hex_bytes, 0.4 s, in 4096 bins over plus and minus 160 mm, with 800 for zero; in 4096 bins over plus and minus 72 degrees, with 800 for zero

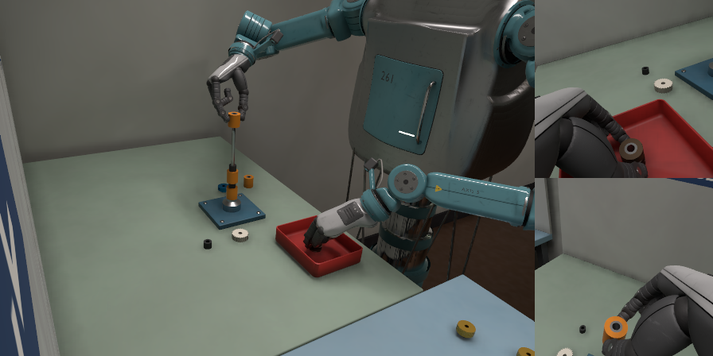R -57 276 885, 26 87 -43, -86 0 -52, 11, tips 15 29 124, 16 64 125, 6 45 63. L 132 488 735, -26 87 42, 86 0 52, 13, tips 16 -26 125, 15 -64 126, 7 -45 62. Base. Camera 514, 3 43 90, 100 -6 0

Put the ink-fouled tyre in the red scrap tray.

800801806800800800FFF800800800800800800800800800838800799800800800C547FD8538017FD79B802800807834800800800
